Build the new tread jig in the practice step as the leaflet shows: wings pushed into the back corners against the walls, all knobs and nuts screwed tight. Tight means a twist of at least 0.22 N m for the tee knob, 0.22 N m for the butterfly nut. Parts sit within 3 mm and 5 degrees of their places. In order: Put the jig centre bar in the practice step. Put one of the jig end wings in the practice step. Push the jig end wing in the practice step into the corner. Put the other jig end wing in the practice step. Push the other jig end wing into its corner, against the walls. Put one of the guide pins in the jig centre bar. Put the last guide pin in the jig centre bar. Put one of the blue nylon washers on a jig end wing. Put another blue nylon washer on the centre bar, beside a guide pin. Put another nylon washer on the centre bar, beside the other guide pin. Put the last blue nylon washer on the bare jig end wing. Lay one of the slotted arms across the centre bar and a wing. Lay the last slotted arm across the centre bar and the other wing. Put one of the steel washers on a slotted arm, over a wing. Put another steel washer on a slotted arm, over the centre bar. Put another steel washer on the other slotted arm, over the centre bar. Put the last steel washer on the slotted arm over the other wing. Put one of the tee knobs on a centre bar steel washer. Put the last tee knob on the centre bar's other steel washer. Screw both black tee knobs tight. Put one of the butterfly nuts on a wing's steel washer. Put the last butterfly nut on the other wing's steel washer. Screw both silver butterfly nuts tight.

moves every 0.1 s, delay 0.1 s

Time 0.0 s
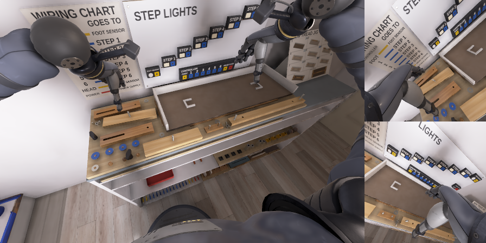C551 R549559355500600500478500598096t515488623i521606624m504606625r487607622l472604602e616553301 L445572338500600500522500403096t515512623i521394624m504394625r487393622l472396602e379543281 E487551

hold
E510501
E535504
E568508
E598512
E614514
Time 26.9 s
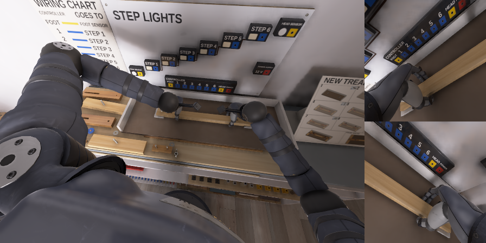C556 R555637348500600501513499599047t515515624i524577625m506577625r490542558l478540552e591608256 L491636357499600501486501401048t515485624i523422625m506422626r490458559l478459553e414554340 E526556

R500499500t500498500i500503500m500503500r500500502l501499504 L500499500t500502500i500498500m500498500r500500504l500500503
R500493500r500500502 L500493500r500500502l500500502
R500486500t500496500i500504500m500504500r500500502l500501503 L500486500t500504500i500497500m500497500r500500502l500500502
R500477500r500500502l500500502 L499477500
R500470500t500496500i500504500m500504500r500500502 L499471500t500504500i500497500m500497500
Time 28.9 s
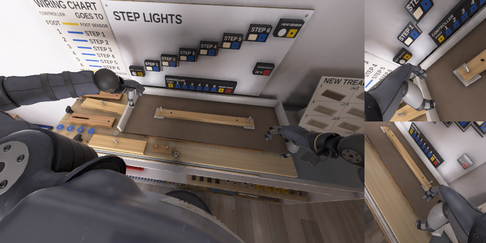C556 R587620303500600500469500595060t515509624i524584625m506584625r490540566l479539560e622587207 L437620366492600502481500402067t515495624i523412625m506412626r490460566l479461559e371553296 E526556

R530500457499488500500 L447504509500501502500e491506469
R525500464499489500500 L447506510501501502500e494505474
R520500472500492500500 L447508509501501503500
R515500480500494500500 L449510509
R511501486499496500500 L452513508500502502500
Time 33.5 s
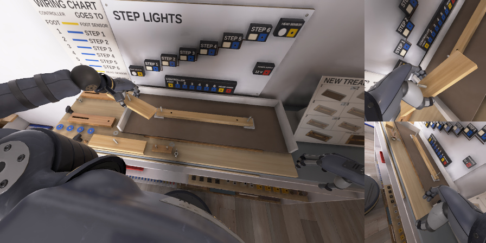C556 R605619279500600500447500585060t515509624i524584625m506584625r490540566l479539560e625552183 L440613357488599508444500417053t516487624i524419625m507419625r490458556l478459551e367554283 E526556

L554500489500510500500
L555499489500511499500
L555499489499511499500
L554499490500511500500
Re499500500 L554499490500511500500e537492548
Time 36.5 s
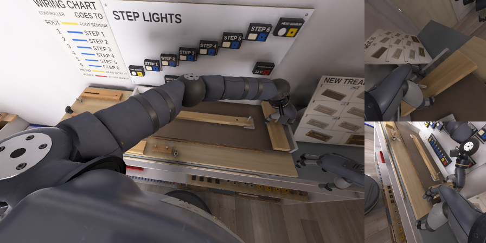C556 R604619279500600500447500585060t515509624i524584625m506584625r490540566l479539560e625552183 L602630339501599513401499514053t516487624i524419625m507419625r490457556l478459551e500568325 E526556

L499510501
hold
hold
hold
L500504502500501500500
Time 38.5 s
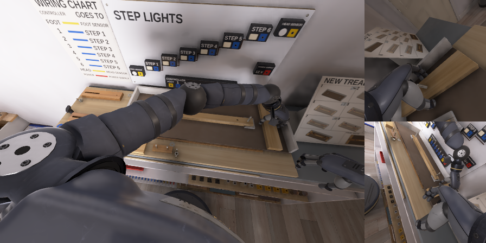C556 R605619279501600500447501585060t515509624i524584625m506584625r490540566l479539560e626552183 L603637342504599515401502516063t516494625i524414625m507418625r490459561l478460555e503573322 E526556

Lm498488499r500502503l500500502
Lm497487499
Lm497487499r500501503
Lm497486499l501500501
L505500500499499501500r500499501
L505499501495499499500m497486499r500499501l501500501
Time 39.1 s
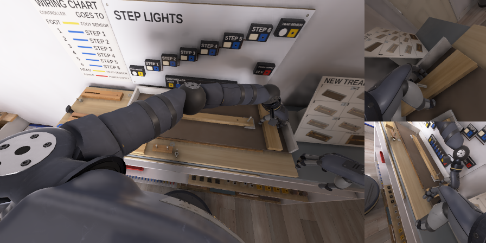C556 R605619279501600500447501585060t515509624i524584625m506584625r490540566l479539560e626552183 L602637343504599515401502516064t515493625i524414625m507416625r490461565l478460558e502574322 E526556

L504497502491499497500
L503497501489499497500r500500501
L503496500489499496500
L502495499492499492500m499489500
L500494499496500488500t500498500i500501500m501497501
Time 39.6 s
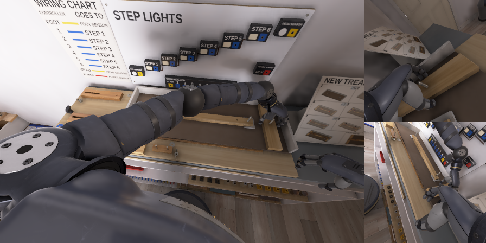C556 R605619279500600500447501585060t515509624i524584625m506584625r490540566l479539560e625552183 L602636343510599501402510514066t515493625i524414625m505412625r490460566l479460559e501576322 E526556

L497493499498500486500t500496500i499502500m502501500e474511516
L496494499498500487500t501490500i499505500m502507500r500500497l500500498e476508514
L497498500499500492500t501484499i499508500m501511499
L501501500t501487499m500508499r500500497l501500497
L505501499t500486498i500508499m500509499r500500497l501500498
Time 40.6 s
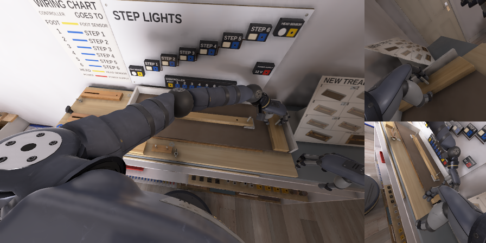C556 R604619279500600500447500585060t515509624i524584625m506584625r490540566l479539560e625552183 L604634342531595496406531513035t516475623i523426625m506424625r491460561l479461555e494581325 E526556

L505501499t501487498i499506500m500505499r500499498l500499498
L504501499t502480495i499509498m500509497r500500497l501500497
L503500499t501484496r500500497l501500497
R501500500 Lt499505500i501499500m500499501r500500502l500500502
Lt499507501i500498501r499499503l500500502
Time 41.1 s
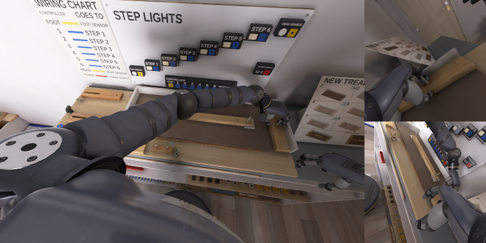C556 R605619279501600500447500585060t515509624i524584625m506584625r490540566l479539560e625552183 L606635342530595496406531513028t515473624i523430625m506432623r491460562l479461556e496581324 E526556

Lt499507501i500498501
L501500500t500504501r500500502l500500502
L500500501t501500500m500498501
L501500502t501498500i500501500m500497501
L501500502
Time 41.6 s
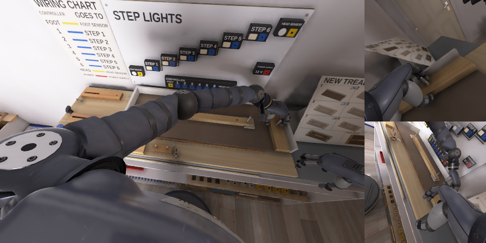C556 R605619279500600500447500585060t515509624i524584625m506584625r490540566l479539560e625552183 L607634342531595496406531513037t515481625i524428626m506430625r490460566l479461559e497581323 E526556

L501500501t500498500m500497501
Lm500496501
L501500501
Lm500495501
Lt500498500
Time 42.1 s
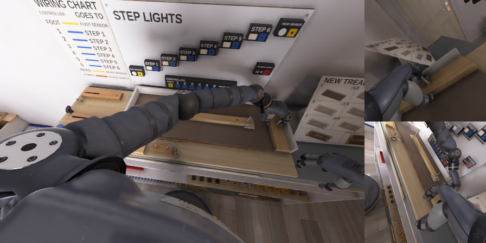C556 R605619279500600500447500585060t515509624i524584625m506584625r490540566l479539560e625552183 L607634343531595496406531513035t515479625i524428626m506430625r490460566l479461560e497581323 E526556

hold
L501500501m500494501
L501500502t499498499
L502500502
L502500502m500494501
hold
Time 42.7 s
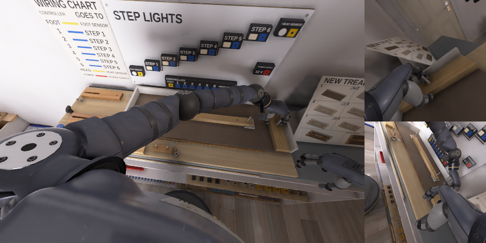C556 R605619279501600500447500585060t515509624i524584625m506584625r490540566l479539560e625552183 L607634343531595496406531513034t515478624i524428626m507429625r490460566l479461560e498581322 E526556

hold
hold
L503500502t500499500m499494501
L503500503
hold
hold
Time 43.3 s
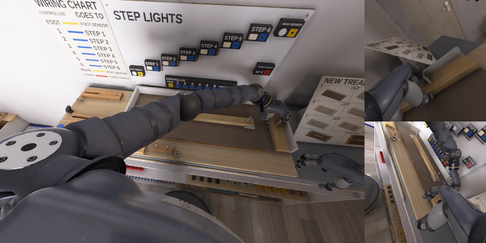C556 R605619279501600500447500585060t515509624i524584625m506584625r490540566l479539560e626552183 L607634344531595496406531513034t515478624i524428626m507429625r490460566l479461560e499581322 E526556

hold
L502499500t500504501i500495500m499487501
L502497499t500505501m499486501
L501491491t500505501m499485501e492493511
L500486482t500502500m499485501e486490517
L495490477m500486501e482493517
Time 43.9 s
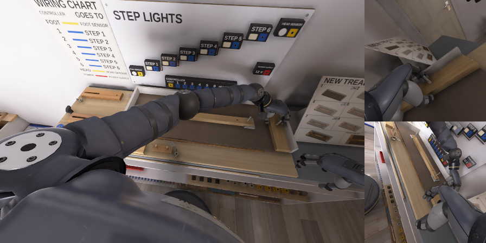C556 R605619279500600500447500585060t515509624i524584625m506584625r490540566l479539560e625552183 L607633343531595496406531513043t515483625i524424626m505426625r490460566l479461560e497580324 E526556

L489497479m501494500
L486499488m501498500
L486500499m501506500
L491500505m501508500
L496500505m500508500
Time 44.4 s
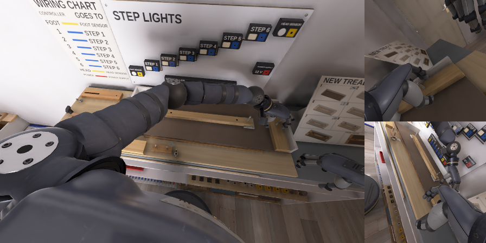C556 R605619279500600500447500585060t515509624i524584625m506584625r490540566l479539560e625552183 L602630336531595497406531513049t515483625i524424626m506415626r490460566l479461560e487578331 E526556

R500500500 L500500505
L501500504
hold
hold
L500500501
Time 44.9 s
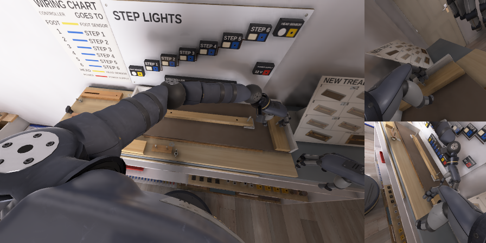C556 R604619279500600500447500585060t515509624i524584625m506584625r490540566l479539560e625552183 L601630338531595496406531513045t515483625i524424626m506423626r490460566l479461560e487578331 E526556

Lm500500499
R500500499 L500500500
L499499498
L498496495
L497488495
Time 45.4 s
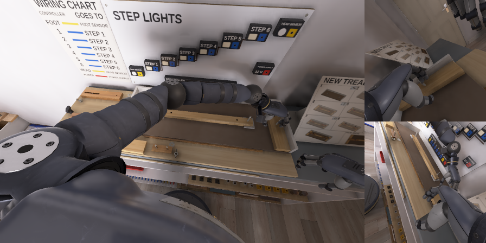C556 R605619279500600500447500585060t515509624i524584625m506584625r490540566l479539560e625552183 L601630337531595496406531513045t515483625i524424626m506423625r490460566l479461560e487578331 E526556

L495483496t500504500i500496500m500496501
L488487497500503501500t500512500i500488500m500488501
L478495497500506501500
L466499497500509502500
L456500496500511502500e463502514
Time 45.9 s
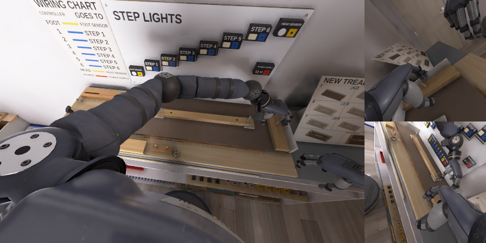C556 R604619279500600500447500585060t515509624i524584625m506584625r490540566l479539560e625552183 L595625335530595495406530517063t515492625i524414626m506414626r490460566l479461560e481575336 E526556

L449500495500513503500e459501513
L446500495500514503500e458501511
R500500500 L445500494500515503500
L445500494501515503500
L445500494501515503500
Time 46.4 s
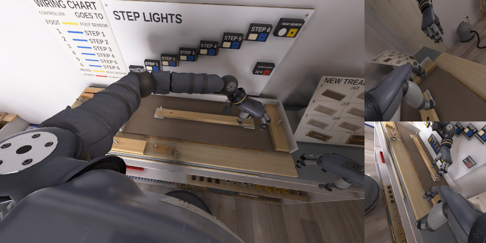C556 R605619279500600500447500585060t515509624i524584625m506584625r490540566l479539560e625552183 L569625333524597490411526539068t515495625i524412626m506411626r490460566l479461560e459576342 E526556

L445500494500514503500
L445500494501514503500e462497500
L445500494501515503500e463493499
L445500495501515503500
L445500494501515503500
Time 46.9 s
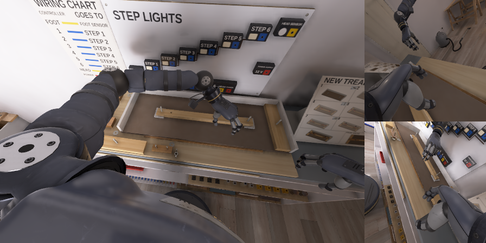C556 R605619279500600500447500585060t515509624i524584625m506584625r490540566l479539560e625552183 L539625329517598488424520561068t515495625i524412626m506411626r490460566l479461560e437575342 E526556

L445500494501515503500
L445500494502515502500
L445500494502514502500e465490490
L445501494502514503500e466489489
L445500495502515502500e466489487
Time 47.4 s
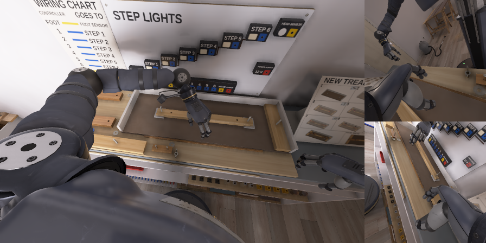C556 R605619279500600500447500585060t515509624i524584625m506584625r490540566l479539560e625552183 L509625326510599488442515580068t515495625i524412626m506411626r490460566l479461560e417572338 E526556

L445500494501515502500e468488486
L445500494502515502500e469488484
L445501494502514502500
L444501494502514502500
L444501494502515502500
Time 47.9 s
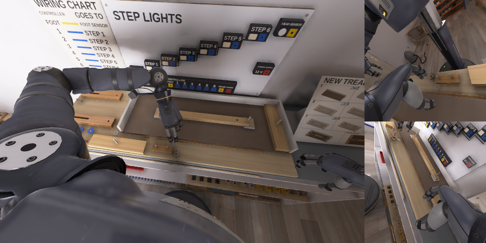C556 R605619279500600500447500585060t515509624i524584625m506584625r490540566l479539560e625552183 L480625323504600491464510593068t515495625i524412626m506411626r490460566l479461560e399565329 E526556

L445501494503515501500
L445502494503514501500
L444503494502514501500
L444504494502515501500
L445506494503515501500
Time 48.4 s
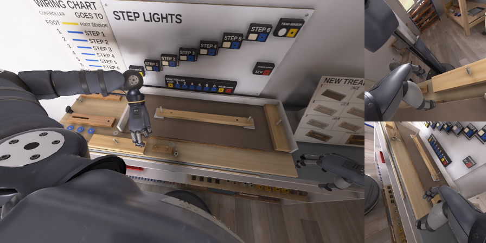C556 R605619279500600500447500585060t515509624i524584625m506584625r490540566l479539560e625552183 L450626320501600496490505599068t515495625i524412626m506411626r490460566l479461560e383558315 E526556

L448507495503513501500
L457508495502511501500
L467510496501509501500
L480512498501506501500
L490512500
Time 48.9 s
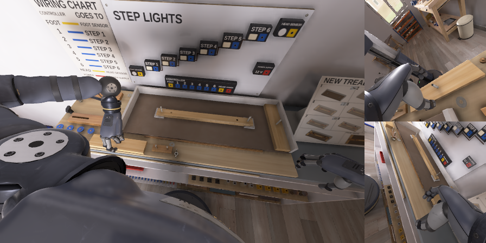C556 R605619279500600500447500585060t515509624i524584625m506584625r490540566l479539560e625552183 L425630317500600500512500599068t515495625i524412626m506411626r490460566l479461560e374550301 E526556

L496508500
hold
hold
hold
L500504501
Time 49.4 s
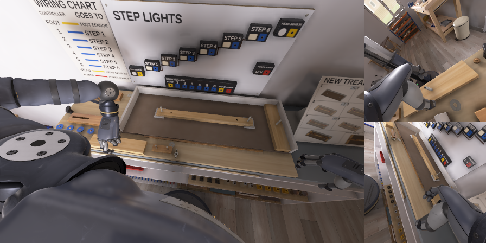C556 R605619279500600500447500585060t515509624i524584625m506584625r490540566l479539560e625552183 L422633317500600500514500599068t515495625i524412626m506411626r490460566l479461560e374550301 E526556

L500510502
L500514501
L500515500
L500511500
L500506500t500497500i500503500m500504500
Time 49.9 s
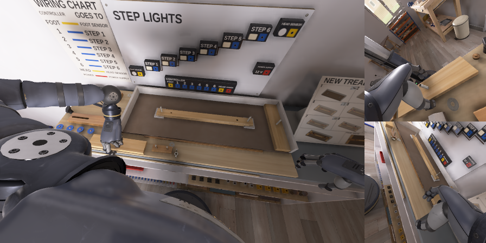C556 R605619279500600500447500585060t515509624i524584625m506584625r490540566l479539560e625552183 L422639317500600500514500599068t515495625i524412626m506411626r490460566l479461560e375552303 E526556

L500503500i500504500m500505500
L500502500t500497500i500504500
Lt500497500i500504500m500505500
Lt500497500i500505500m500506500
Lt500497500
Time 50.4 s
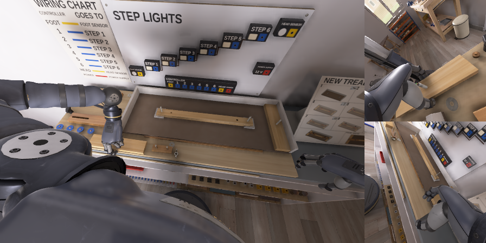C556 R605619279500600500447500585060t515509624i524584625m506584625r490540566l479539560e625552183 L422640317500600500514500599059t515492625i524417626m506418626r490460566l479461560e375552304 E526556

Lt500497500i500505500m500506500
Lt500502500i500505500m500501500
Lt500500499i500501500m500502499
Lt501491499i500502499m500504498r500500499l500500499
Lt501482498i499505499m500507498r500500497l500500497
Lt501478498i499509499m500510498
Lr500500497l501500497
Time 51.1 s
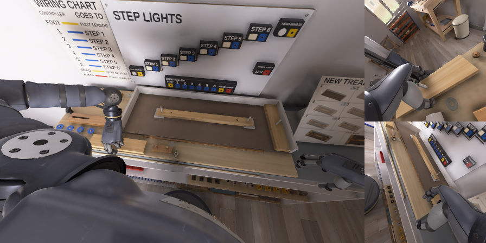C556 R605619279500600500447500585060t515509624i524584625m506584625r490540566l479539560e625552183 L422640317500600500514500599054t515490624i524421625m506421625r491460565l479461559e375552304 E526556

L500500499t501478498i499511499m500512498r500500497l501499498
Ll501499498
L500496500t501478497r499500497l500500498
L500489500r499500497l500500498
L500480501500499500500
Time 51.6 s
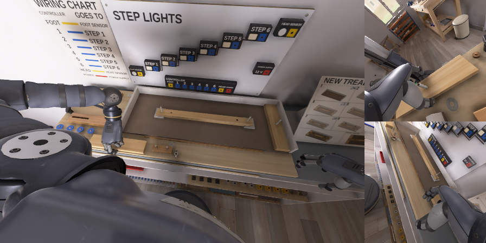C556 R605619279500600500447500585060t515509624i524584625m506584625r490540566l479539560e625552183 L422640317500600500514500599053t515490625i523422625m507422626r490460561l479460555e375552303 E526556

L501472502500497500500r500499497l500499498
L504466506500493500500
L507463512500488500500
L509467516500484500500m499512497r500499499l500499498
L509475518499482500500
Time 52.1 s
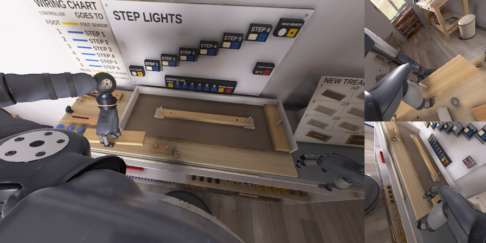C556 R605619279500600500447500585060t515509624i524584625m506584625r490540566l479539560e625552183 L424625320500600501504499600053t515489624i523422625m507422626r490459557l478459552e373548299 E526556

L509483518499482500500
L509487518500482499500t500478497r500498499
L509490517501482500500
L509492517501482500500
L509494517500482500500
